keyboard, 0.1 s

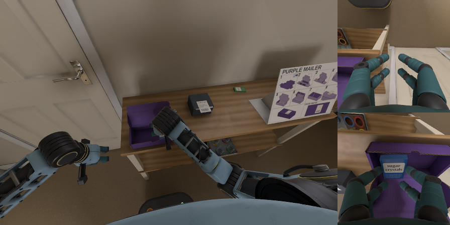R -29 522 302, -10 91 41, -97 1 -24, 43, tips 18 -29 131, 19 30 131, -19 21 129, -19 -20 129. L -285 531 171, -5 97 22, -98 0 -20, 18, tips 19 17 131, 19 -17 131, -19 -17 131, -19 17 131. Base. Head -12 53. Camera 1425, 0 80 60, 100 0 0

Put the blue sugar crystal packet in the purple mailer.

R> a11 f3 w4 e1 x15 L> x1
